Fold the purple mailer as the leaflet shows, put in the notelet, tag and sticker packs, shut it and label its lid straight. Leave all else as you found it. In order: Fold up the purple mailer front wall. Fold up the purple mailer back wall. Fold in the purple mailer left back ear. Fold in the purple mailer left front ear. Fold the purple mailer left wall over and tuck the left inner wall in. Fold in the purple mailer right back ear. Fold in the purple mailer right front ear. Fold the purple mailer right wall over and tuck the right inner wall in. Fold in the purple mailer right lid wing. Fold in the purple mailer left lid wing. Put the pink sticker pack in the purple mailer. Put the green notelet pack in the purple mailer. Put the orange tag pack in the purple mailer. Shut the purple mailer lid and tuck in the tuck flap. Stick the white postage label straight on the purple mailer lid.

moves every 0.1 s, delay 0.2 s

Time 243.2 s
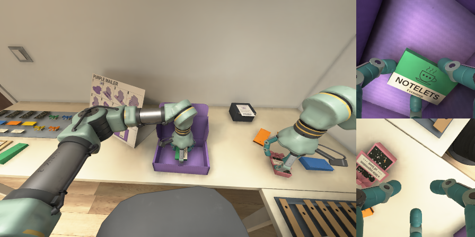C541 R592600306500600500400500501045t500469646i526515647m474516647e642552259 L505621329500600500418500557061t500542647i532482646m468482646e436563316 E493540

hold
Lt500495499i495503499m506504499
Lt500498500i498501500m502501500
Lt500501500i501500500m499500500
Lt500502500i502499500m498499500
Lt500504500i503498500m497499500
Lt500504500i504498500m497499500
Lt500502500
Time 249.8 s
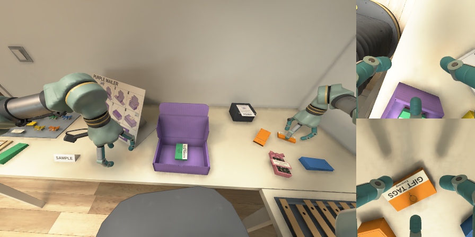C541 R655621355499600500494500400065t500461646i536521647m464521647e628554289 L445594312500600500422500563073t500545647i538478646m461478646e380546288 E493540

Rt500512500i489494500m511494500
Rt500501500i495497500m502498499
R499500498t500503498i497498498m505495497
Rt500506497i493496496m509493496
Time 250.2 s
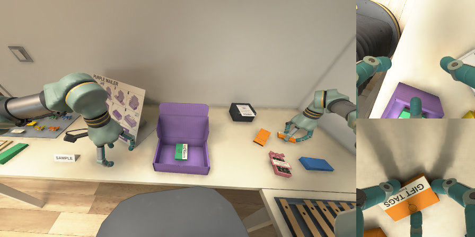C541 R655624355499600500494500400049t500468648i527516648m471518648e628556290 L445594312500600500422500563073t500545647i538478646m461478646e380546289 E493540

R499499499
R499491499t500507498i494497498
R499483499
R499472498
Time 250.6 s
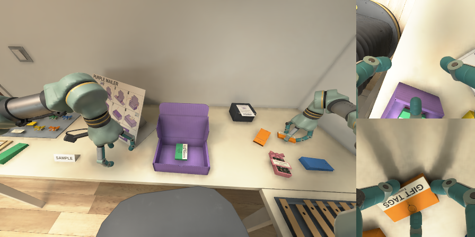C541 R655625355499600500494500400048t500468646i527515646m471517647e628556290 L445594313500600500422500563073t500545647i538478646m461478646e380546289 E493540

R497463497
R492452495500502500500
R483447492500504500500
R469455485500508500500
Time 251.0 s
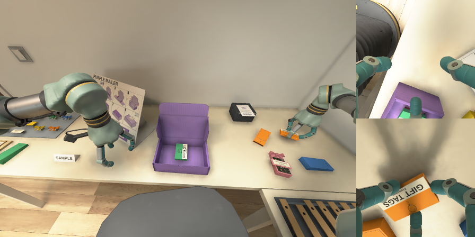C541 R654615354500600500494500400048t500468646i527515646m471517647e629551288 L445594312500600500422500563073t500545647i538478646m461478646e380546288 E493540

R456469478500512500500m508493497
R444483472500515500500
R436491469500517500500
R432495467500518500500
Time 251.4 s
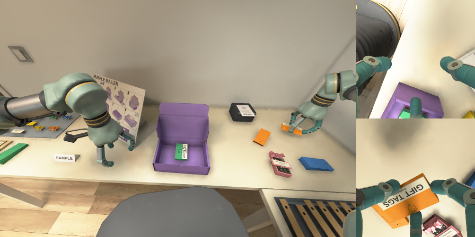C541 R643604350500600500483500401048t500468646i527515646m471517646e634547279 L445594312500600500422500563073t500545647i538478646m461478646e380546288 E493540

R430497467500519500500
R429498466500519500500
R429498466499520501500
R429499466499520501500
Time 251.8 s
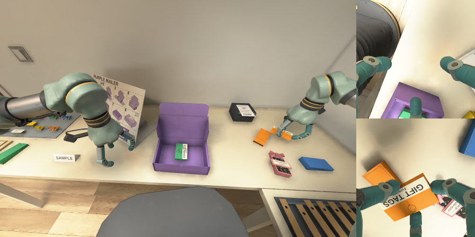C541 R622603340501600501464501407048t500468646i527515646m471517646e638549271 L445594313500600500422500563073t500545647i538478646m461478646e380546289 E493540

R429498467499520501500m508492497
R429499467500520501500e495497511
R430498467500520501500e493496516
R430498466500520501500e490493521
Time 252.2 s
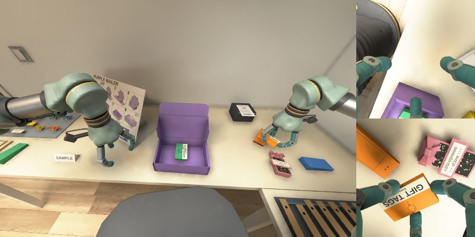C541 R600603331500600500445501416048t500468646i527515646m471517646e638550271 L445594313500600500422500563073t500545647i538478646m461478646e380546289 E493540

R430499466500519501500e486495528
R430499466499519500500
R430499467499519500500
R430498469499520501500
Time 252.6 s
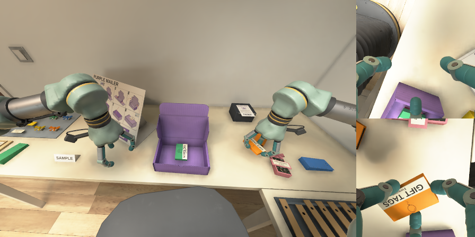C541 R579603321500600501429501429048t500468646i527515646m471517646e635548278 L445594313500600500422500563073t500545647i538478646m461478646e380546289 E493540

R429499471500520501500
R433499479500519501500i496497499
R438499488500517501500
R442499496500514501500
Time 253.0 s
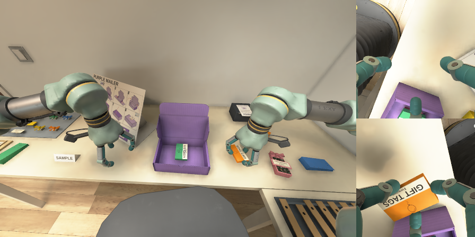C541 R557603313501600501416501445048t500468646i527515646m471517646e624547294 L445594313500600500422500563073t500545647i538478646m461478646e380546289 E493540

R444499502500511501500
R439499504e440500546
R433499506e434499545
R428500507
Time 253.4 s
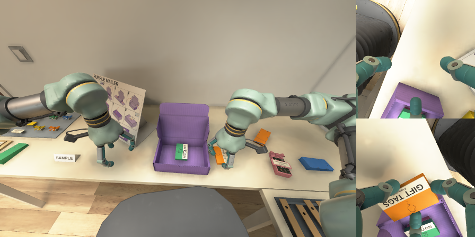C541 R539603313500600500410500456048t500468646i527515646m471517646e609548310 L445594313500600500422500563073t500545647i538478646m461478646e380546289 E493540

R427501510
R433503521
R443505534
R459514537
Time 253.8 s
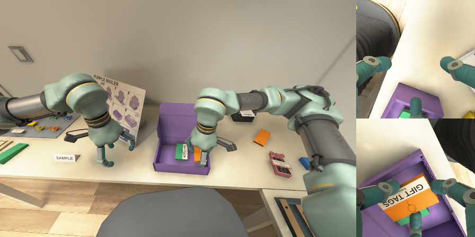C541 R517604316500600500410500457048t500468646i527515646m471517646e587548322 L445594312500600500422500563073t500545647i538478646m461478646e381546288 E493540

R474524533
R486530522
R495530511
R499524504
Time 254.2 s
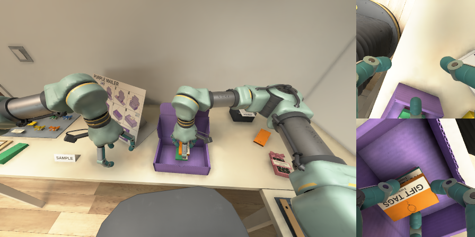C541 R507610327500600500410500457048t500468646i527515646m471517646e577551326 L446594312500600500422500563073t500545647i538478646m461478646e381546288 E493540

R500519500
R500512499500500500500
hold
R501502499i497498499m507492497
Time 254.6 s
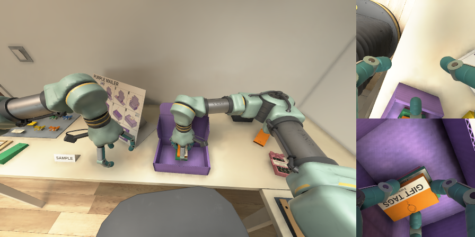C541 R506617328500600500410500457048t500468646i527515646m471517646e576556326 L445594312500600500422500563073t500545647i538478646m461478646e381546288 E493540

hold
hold
hold
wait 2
R502500499
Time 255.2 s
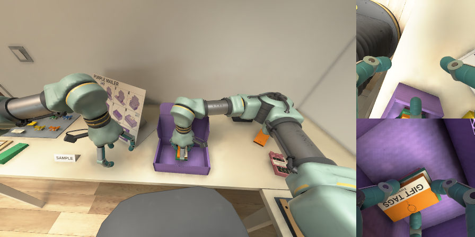C541 R506618328500600500410500457049t500468646i527515646m471517646e576556326 L445594312500600500422500563073t500545647i538478646m461478646e381546288 E493540

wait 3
Rt500504499i498499500m504495499
Rt500501500i499500500m501499500
Rt500499500i501501500m499501500
Rt500497500i502501500m498501500
Rt500496500i504502500m497501500
Rt500495500i505503500m496502500
Ri505502500m496502500
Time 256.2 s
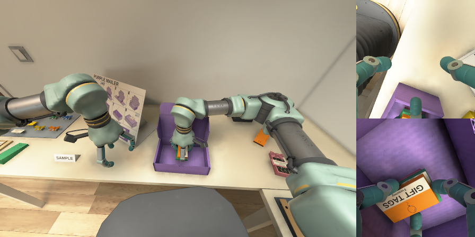C541 R506618328500600500410500457054t500465646i529517646m469519646e577557326 L445594312500600500422500563073t500545647i538478646m461478646e381546288 E493540

Rm496502500
Ri502501500m497501500
Rm499500500
R501497499m501499500
R501491499m502499500
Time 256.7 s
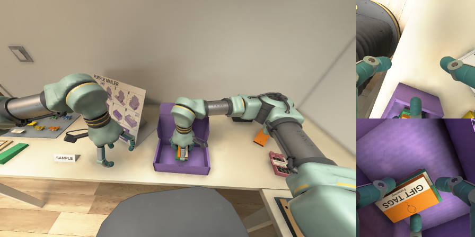C541 R506618328500600500410500457063t500461647i534519647m464520646e577557326 L445594312500600500422500563073t500545647i538478646m461478646e381546288 E493540

R501485499
R501479500
R501475498
R503470494
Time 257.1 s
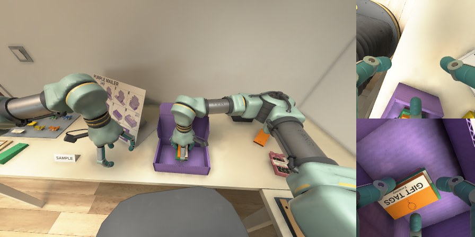C541 R507615328500600500410500457062t500461647i534519647m466520646e577555326 L445594312500600500422500563073t500545647i538478646m461478646e381546288 E493540

R506469486
R511475474
R514482466
R514490465
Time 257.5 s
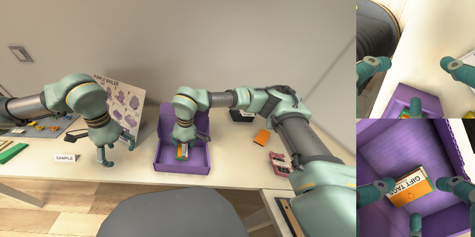C541 R508606325500600500410500457062t500461647i534520647m466520646e578549325 L445594312500600500422500563073t500545647i538478646m461478646e381546288 E493540

R511494472
R508497483
R504498491
hold
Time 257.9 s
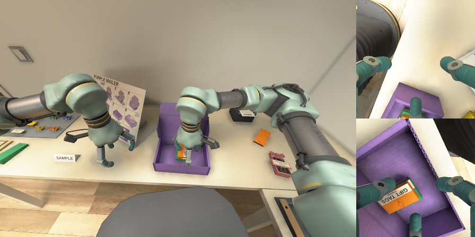C541 R511604316500600500410500457062t500461647i534520647m466520646e581549324 L445594312500600500422500563073t500545647i538478646m461478646e380546289 E493540

hold
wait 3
R511494498501499501500t500505500i496498500m504498500 L509493501500504500500t500495500i496502500m504502500
R522488496501498502500 L518487503500508500500
R539479495501496504500t500505500i496498500m504498500 L531478507500514500500t500495500i496502500m504502500
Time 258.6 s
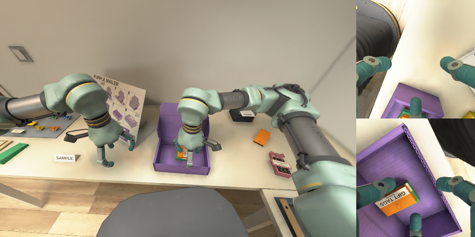C541 R512604315500600500410500457062t500461647i534519647m466519646e581548324 L446594312500600500422500563073t500545647i538478646m461478646e381546289 E493540

R553473493501494505500t500501500i499499500m501499500 L542471509500518500500t500495500i496502500m504502500
R564468494501492507500t500509498i489494497m511494497 L549466511500522500500t500495500i496502500m504502500
R569468495502490508500t500501500i498499500m502499500 L553463511500523500500t500495500i496503500m504502500
R566472501503487510500t500507498i491495497m509495497 L553463512500524500500t500495500i496503500m504502500
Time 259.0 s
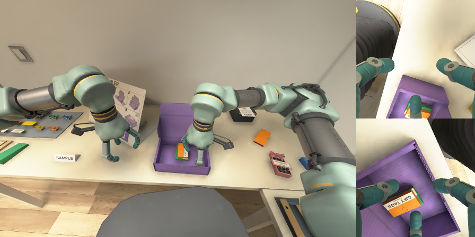C541 R523598314496600501412497453052t500467646i530517646m470517646e598545316 L455588315501600500432501573062t500538647i534480646m466480646e390540296 E493540

R559479507503483513500t500497501i503502501m497502501 L553463511501525500500t500495500i496503500m504502500
R548488514504481515500t500497501 L552464511501525500500t500495500i496502500m504502500
R537496520504480515500 L551464512501525500500t500495500i496502500m504502500
R526503524504480515500m498501501 L551464512500524500500t500495500i496502500m504502500
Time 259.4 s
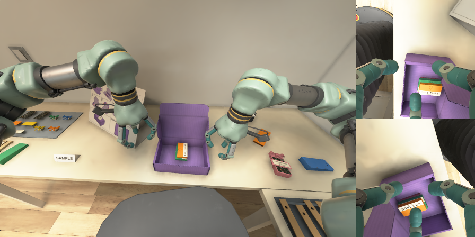C541 R542590315484599502420488441041t500471646i524514645m475514645e621546298 L471577319500600500453500588050t500532647i529483646m470483646e405530303 E493540

R518508527504480516500 L551463512500524500500t500495500i496502500m504502500
R512512528504480516500 L551463512500524500500t500495500i496502500m504502500
R508514529505480516500 L551463514500524500500t500495500i496502500m504503500
R505516530505480516500 L550464522500523499500t500495500i496502500m504503500
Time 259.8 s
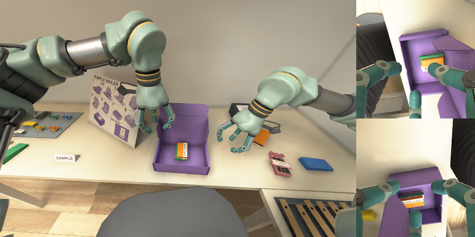C541 R550591322467594500438479425048t500468647i527516646m472516646e630551287 L487566323500600500478500597040t500526647i525486646m475485646e422519306 E493540

R501518531505479516500 L546467532500521499500t500495500i496502500m504503500
R499520532505479516500 L535475542501516499500t500495500i496502500m504502500
R497521532505480516500 L523484548t500495500i496502500m504502500
R496522533505480517500 L512497540501505500500t500495500i496503500m504502500
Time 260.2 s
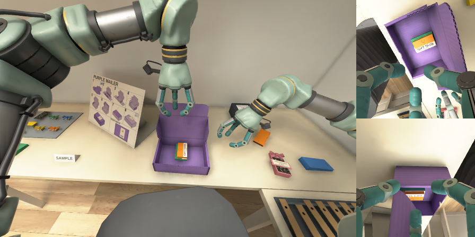C541 R551596332451587496460473412048t500468647i528516646m472516646e630556287 L502555330500600499502501600028t500520647i520488646m479488646e440510305 E493540

R495522533504480517500e483515522 L504507528t500495500i496503500m504502500
R494522533504480516500e478515527 L501509514t500495500i496503500m504502500
R492522533505480516500 L499507506t500495500i496502500m504502500
R484524533505480516500 Lt500495500i496502500m504503500
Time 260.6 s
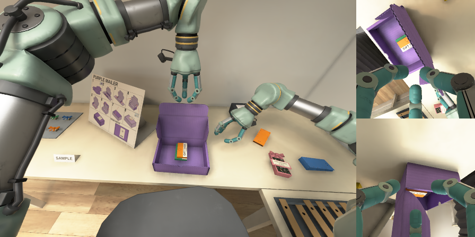C541 R550603342438578487485472405048t500468647i528516646m472516646e625561292 L507554342500600499508501600017t500513647i516491647m484491647e449511305 E493540

R473525531505482515500 Lt500495500i496502500m504503500
R456524523503486511500 Lt500495500i496502500m504503500
R440521514502491507500 Lt500496500i496503500m505502500
R429518506 Li496503500m505502500
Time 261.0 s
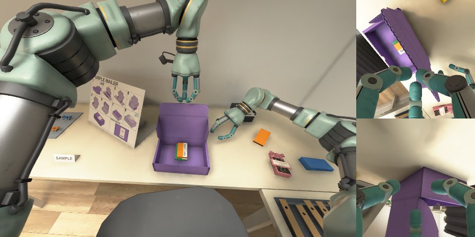C541 R545610352430567476509476403048t500468647i528516646m472516646e615567303 L507556343500600500508500600006t500507647i511494647m488493647e449511305 E493540

R426515502 Li495503500m505503500
R430513498 Li495503499m505503499
R437511495 Lt500496498i496503497m504503497
R451509490 Lt500495497i494503496m506503496
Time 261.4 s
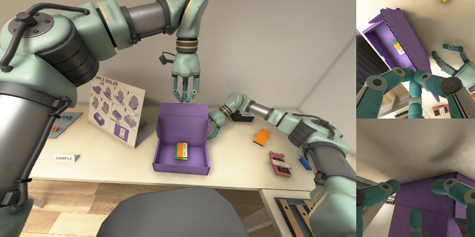C541 R524617355429565473516477404048t500468647i528516646m472516646e602573312 L507556343500600500508500600001t500506648i508495648m492495648e449511305 E493540

R466506488
R480502490
Lt500495498
hold
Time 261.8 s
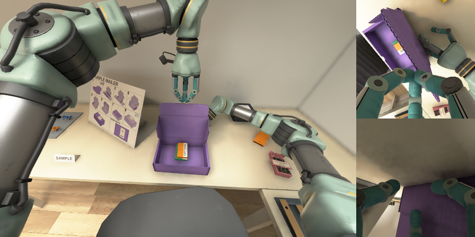C541 R510620353429565473516477404048t500468647i528516646m472516646e597576314 L507556343500600500508500600000t500505647i507495647m493495647e450511305 E493540

hold
Lt500496497i495503497m505503497
hold
hold
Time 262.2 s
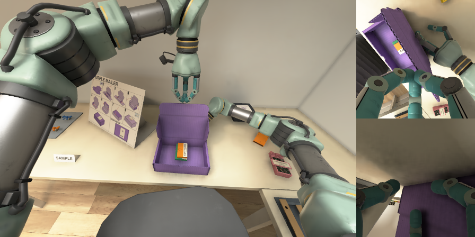C541 R508620352429565473516477404048t500468647i528516646m472516646e597576314 L507556343500600500508500600000t500505646i507495647m493495647e450511305 E493540

Lt500496498
R499498498
R498498498 L499498498
Lt500496498m504503498
Li496502498
Lm504502498
L499499498
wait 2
L498505498
L497511496500501499500
L496515492t500497498
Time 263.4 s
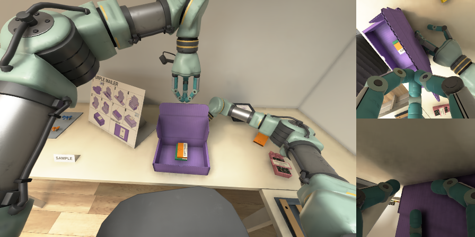C541 R508620352429565473516477404048t500468647i528516646m472516646e596576315 L507556343500600500508500600000t500506647i507495647m493495647e449511305 E493540

L496514488
L496512483501500500500
L497511479503500500500t500492496i490506493m511506493e484512505
L496514475507500500500t500482488i475515479m525515479
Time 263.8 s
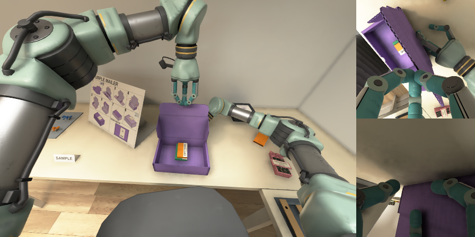C541 R508620352429565473516477404048t500468647i528516646m472516646e596576315 L507559341501600500509500600000t500505646i507495647m493495647e445514306 E493540

L496517473511500499500t500473478i465521463m535521463
L496523473515500499500t500474477i465522461m535522461
L496528474516500499500t500480484i470519470m530520470
L497534481514500499500t500487491i477516479m523516479
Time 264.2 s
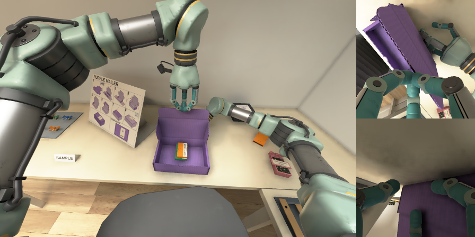C541 R508620352429565473516477404048t500468647i528516646m472516646e596577315 L506561334501600508509492599000t500500642i505493646m495492646e439516308 E493540

L497538489510500499500t500479483i467522465m533522465
L498532493t500506504i501502502m499502502
L499528494t500505504
L500519495t500503503i499502501m501503501
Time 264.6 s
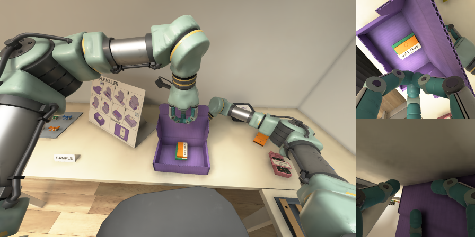C541 R508620352429565473516477404048t500468647i528516646m472516646e596576315 L505572329502597522509478597000t500501643i505494645m495493645e434522309 E493540

Lt500497497i492506494m509506494
Lt500483488i475515480m525515480
Lt500479485i471517475m529518474
Lt500485491i479512484m521513484
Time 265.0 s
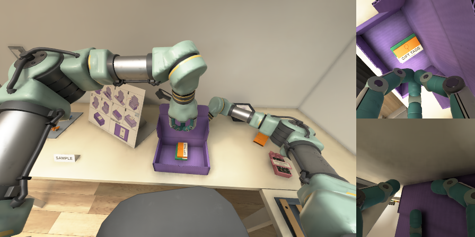C541 R508620352429565473516477404048t500468647i528516646m472516646e597576315 L505578328502597524509476597000t500506645i507495647m494495647e434525311 E493540

Lt500492496i487507492m513508491
L499498498t500497498i492504495m508505495
L499492498499500500500t500507501i502498499m498499499
L499484498497500500500t500526503i520488502m479488502
L499478500495500500500t500536502i532480501m467480501
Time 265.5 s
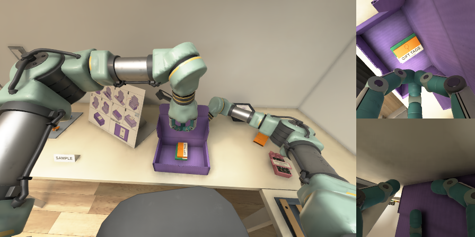C541 R508620352429565473516477404048t500468647i528516646m472516646e597576315 L505578328502597523509476597000t500507645i507495646m494495646e434525311 E493540

L499474502494500500500t500533500i530482501m469482501
L499474506492500501500i519489499m481489499
L500475509491500501500i508496499m492496499
L500476511490500501500t500502500m498499499
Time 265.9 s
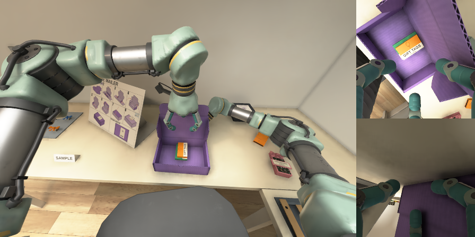C541 R508620352429565473516477404048t500468647i528516646m472516646e597576315 L505571329502598517509482598072t500544646i537477647m463477648e435521309 E493540

L500479511491500501500i501501500
L500484511492500500500m500501500
L500491509493500500500t500499500m500501500
L500496509494500500500i499501500
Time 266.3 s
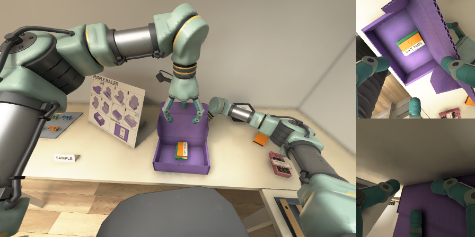C541 R508620352429565473516477404048t500468647i528516646m472516646e596576315 L506565332501600507509493599076t500546646i540477647m461476647e439517308 E493540

L500498509495500500500
L500499509495500501500
L500499509495500501500
L500500508495500501500
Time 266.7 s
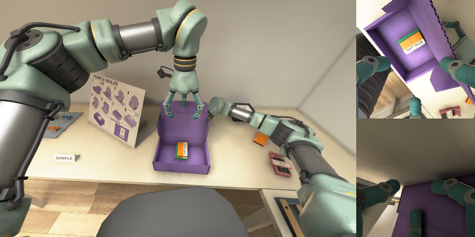C541 R508620352429565473516477404048t500468647i528516646m472515646e596576315 L506564335501600501509499600074t500545646i539477647m460477647e441516308 E493540

Rm499502500 L500499508495500500500t500500501
L499500508495500500500
L499500509495500500500
L500500509494500500500t500501500
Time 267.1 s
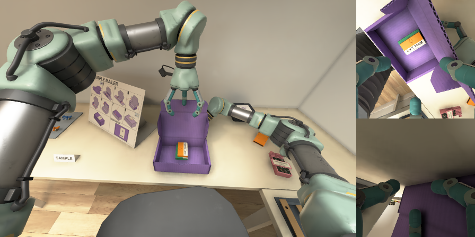C541 R508620352429565473516477404048t500468647i528516646m472516646e596576315 L506564338500600495509505599074t500544647i539477647m460477647e445516308 E493540

L500499509494500500500
L500499508495500500500
L500499507495500500500
L499499505t500501500
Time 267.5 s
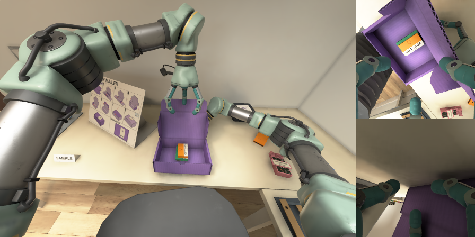C541 R508620352429565473516477404048t500468647i528516646m472516646e596576315 L506564341500599489509511599074t500544647i539477647m460477647e449517308 E493540

L499499502t500502500
Rm500502501
hold
hold
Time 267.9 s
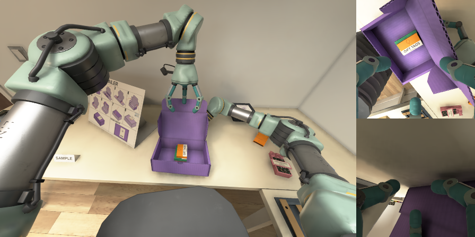C541 R508620352429565473516477404048t500468647i528516646m472516647e596576315 L506564342499599486509514599075t500545647i539477647m460477647e451517308 E493540

Rm500501500 L499499497t500496500i496502500m504502500
L499499496501500500500t500495500i496503500m504503500
L499498495502500500500t500495500i496503500m504503500
Rm500499500 L499498494t500495500i495503500m505503500
L498497493503500500500t500495500i495503500m505503500
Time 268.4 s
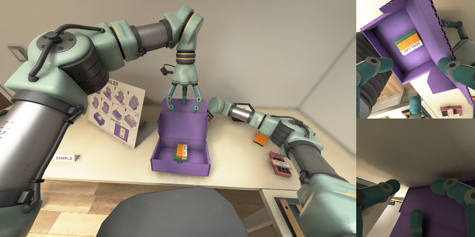C541 R508620352429565473516477404049t500468647i528516646m472518647e596576315 L507564342499599487509513599066t500541647i536480647m464479647e451517308 E493540

Rm500499499 L498497492503500500500t500494500i495503500m505503500
L498497491504500500500t500494500i495503500m505503500
L498497490504500500500t500494500i495503500m505503500
L499497490504501499500t500494500i495503500m505503500
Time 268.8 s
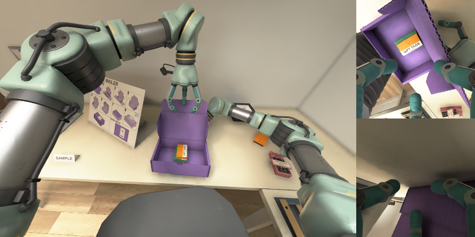C541 R508620352429565473516477404048t500468647i528516646m472517647e596576315 L506564340499599490509510599053t500534647i530483647m469482647e449516308 E493540

L498496489504501499500t500494500i495503500m505503500
L498496489504500499500t500495500i495503500m505503500
L498497490504500500500t500495500i495503500m505503500
L499497491504500500500t500495500i495503500m505503500
